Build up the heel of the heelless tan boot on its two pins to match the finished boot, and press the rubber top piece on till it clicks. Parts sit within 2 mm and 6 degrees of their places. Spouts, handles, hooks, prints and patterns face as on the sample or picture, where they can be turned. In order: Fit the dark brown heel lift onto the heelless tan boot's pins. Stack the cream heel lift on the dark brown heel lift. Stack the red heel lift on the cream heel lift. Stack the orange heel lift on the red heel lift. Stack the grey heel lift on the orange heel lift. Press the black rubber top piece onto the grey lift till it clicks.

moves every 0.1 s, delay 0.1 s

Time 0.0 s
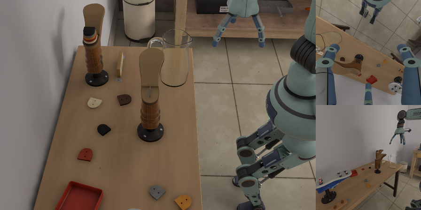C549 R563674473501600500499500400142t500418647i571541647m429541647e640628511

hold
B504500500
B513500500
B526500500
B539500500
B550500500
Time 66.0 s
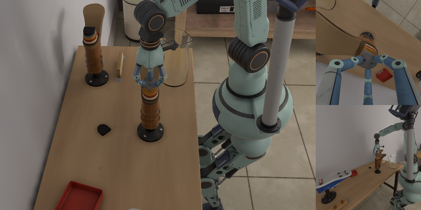C549 R496716464500600499496499400033t500476646i522512646m478512646e569629506

R500505500
R500505500
R500505500
R500505500
R500506500
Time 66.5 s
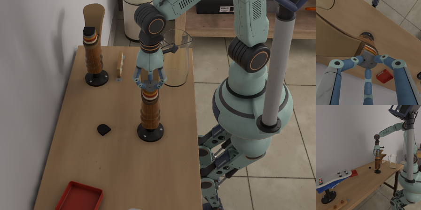C549 R496719464500600499496499400033t500476646i522512646m478512646e568630505

R500505500
R500503500
R500503500
R500504500t500503499
R500500500t500504499i493497498m507497498
hold
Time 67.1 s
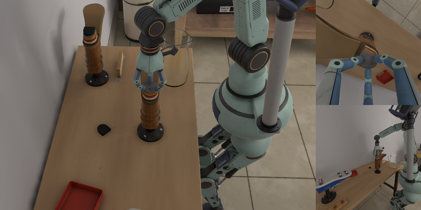C549 R496721464500600499496499400033t500476646i522512646m478512646e568630505

hold
Ri493497497
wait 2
R500500500t500503499i494497498m506497498
R500498500t500498500i500500499m500500499
R500492500t500490501i507505500m493505500
R499485500501502500500t500487501i510507501m489507501
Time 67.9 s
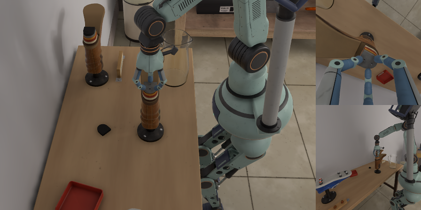C549 R496720464500600499496499400033t500475646i522512646m478512646e568630505

R494475500501507500500i510506501m490506501
R487469501500512500500
R475472502500517500500
R463480502500522500500
R452495503500529500500
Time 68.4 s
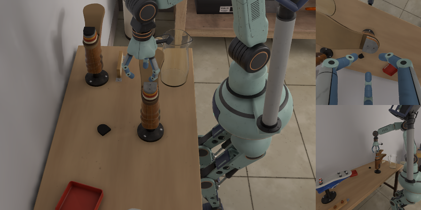C549 R488706465500600500475500403058t500463647i532518647m468518647e566630504

R448510505500534500500
R450525505500539501500
R455536505500543501500
R463545504500544501500
R471550503500544501500
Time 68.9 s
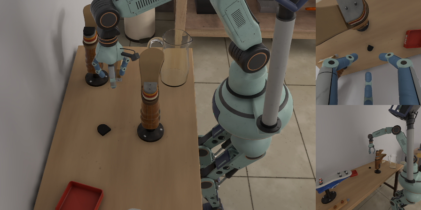C549 R462717467501600500417501444058t500463647i532518647m468518647e544639497

R477553503499545501500
R481557503499545501500
R486558503500543501500
R490559502500541501500
R492559502500537501500
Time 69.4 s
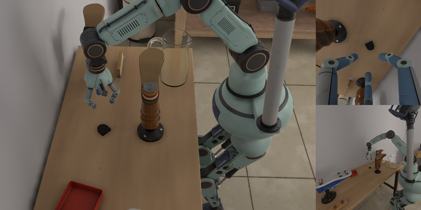C549 R451747469501600500403500524058t500463647i532518647m468518647e529650494

R494558502500533501500
R496554501500526501500
R498544500499518501500
R500532500499511501500
R500521501500506500500
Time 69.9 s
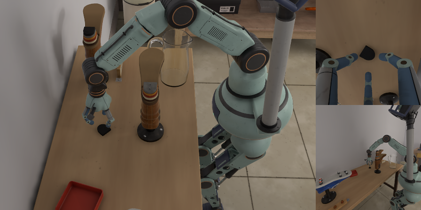C549 R449776469500600500426500568058t500463647i532518647m468518647e518662491

R500510501
hold
hold
hold
R500504500
R501509500
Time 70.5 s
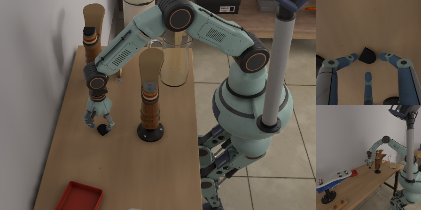C549 R449779469500600500428500570058t500463647i532518647m468518647e515665491

R501511501
R500511501
R500509500
R500507500
R500503500
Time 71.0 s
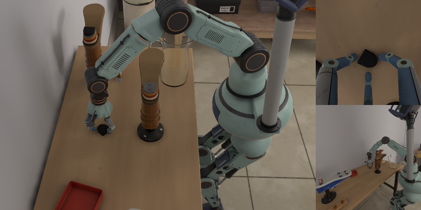C549 R449785470500600500428500570058t500463647i532518647m468518647e514667491

hold
hold
Rt500513500i489494500m511494500
hold
Rt500513500i489494500m511494500
Rt500502499i497499499m502499499
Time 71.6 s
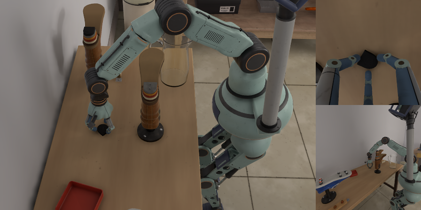C549 R449785470500600500428500570042t500472647i526515647m474515647e513668490

Rt500504498i495496497m504498498
Rt500505497i493495496m506497497
Rt500507498i493495497m507496497
Ri493496498m506496498
Rm506497498
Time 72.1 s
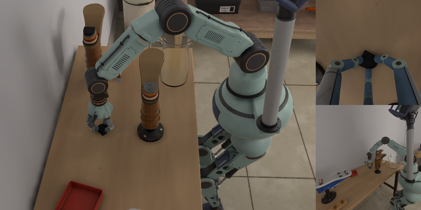C549 R449785470500600500428500570031t500478645i522512646m479512646e513668490

Rm507496498
hold
Ri493497497
hold
R500500500
Ri494497498m505498498
R500496500t500502499i495498498m504498498
R500490499500498500500t500501500i497499499m503499499
R501480499500495500500
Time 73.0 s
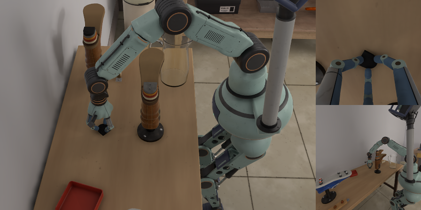C549 R449784470500600500428500570031t500478646i521512646m479511646e514667491

R502469499500490500500
R504459499500483500500t500501499
R506451499500475500500
R508446499500468500500
R509445499500464500500i496498499
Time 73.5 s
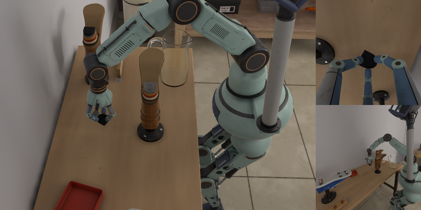C549 R450766469499600500412500548031t500478646i521512646m479511646e522657492

R511446499501461499500t500502499i495498498m504498498
R513448498501459499500
R515450498501458500500
R518451499500457500500
R522453499500457499500
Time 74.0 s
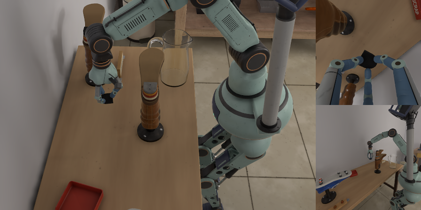C549 R457736468499600500403499476031t500477646i521511646m479511646e535645496

R526456498501458499500
R532458496501458500500
R539462496500460500500
R545470495500463499500
R549482494501467499500
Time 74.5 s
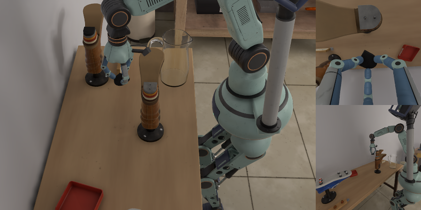C549 R473712467499600500450499414031t500477646i521511646m479511646e553635500

R545496494501474499500
R537508494500481499500
R525514496500488499500
R513516498500493500500
R504512500500497500500
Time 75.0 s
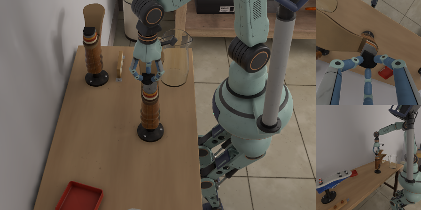C549 R495711464500600500492500400031t500477646i521511646m479511646e569629506

R501505500500499499500
hold
hold
Rt500503499i494497498m506498498
R499502501500499500500t500504499
R499504501500498500500m507497498
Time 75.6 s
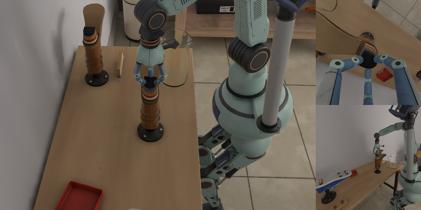C549 R496714464500600500495500400031t500477646i521511646m479511646e569629506

R499505501i493497497
R500506500
R500506500t500502499i496498498m504499498
R500505500
R500504500
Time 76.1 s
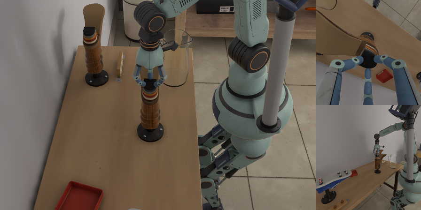C549 R496717464500600500497500400031t500478646i521511646m479511646e569630506

R500503500
R500503500
R500505500t500503499i495498498m505498498
R500500500i494497498m506497498
Rt500504499i493497498
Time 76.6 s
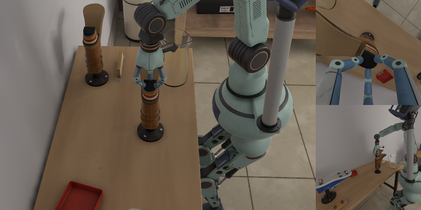C549 R496718464500600500497500400031t500478645i522511645m479511645e568630505

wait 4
R500500500t500506497i491496496m509496496
R500502500t500511495i485492493m515492493
R500505500t500512495i483491492m517491492
R500507500t500513494i482491491m517491491
R500509500500500500500
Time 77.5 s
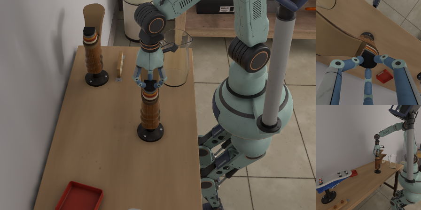C549 R496718464500600500497500400031t500478646i521511646m479511646e568630505

R500512500
R500514500
R499516499
R499518499
R499501499500500500500
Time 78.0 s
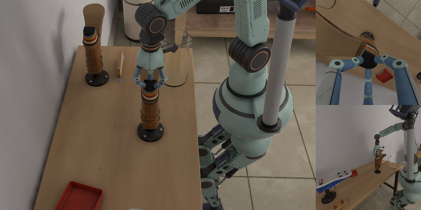C549 R496718465499600500497500400031t500478645i522512645m479512645e568630505

hold
R499501500500500500500
R499501500
hold
hold
R500500500
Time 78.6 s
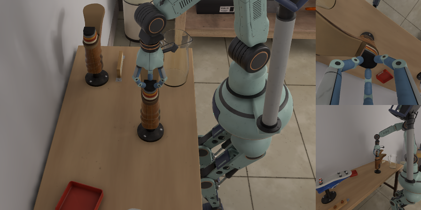C549 R496718464500600500497500400031t500478645i522512645m479511645e568630506

R500499500
Rt500510496i485492493m515492493
Rt500508497i487494495m512494495
Rt500510496i486492494m514493494
Rt500511496i484491493m516492493
Rt500509497i487493495m513494495
R500500500t500502499i493497497m506497497
Rt500490501i505504500m494504500
Rt500481501i514509501m485509501
Rt500479501i516510501m483511501
Rt500487500i512507501m488507501
Rt500496500
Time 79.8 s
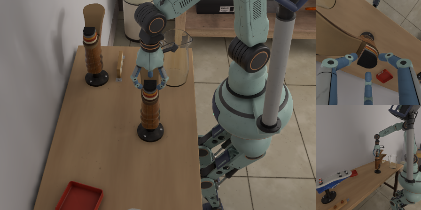C549 R496718464500600500497500400063t500459647i533519647m466519647e569630506

Rm499501500
hold
R500495500
R500488500
R500479500
R500471500
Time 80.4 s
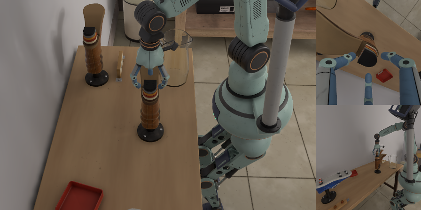C549 R496715464499600500497500400068t500458647i537521647m464521647e569629506

R500468500
R500470500
R500477500
R500484500
R500491500
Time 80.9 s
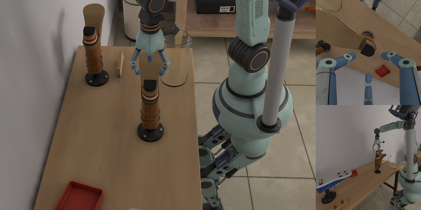C549 R496700464499600500497500400068t500458647i537521647m464521647e572629507

hold
hold
hold
hold
hold
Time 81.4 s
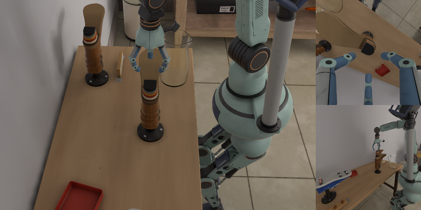C549 R496698464500600500497500400068t500458647i537521647m464521647e572629507

hold
hold
hold
hold
hold
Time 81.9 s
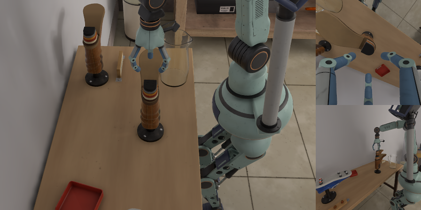C549 R496698464500600500497500400068t500458647i537521647m464521647e572629507

done
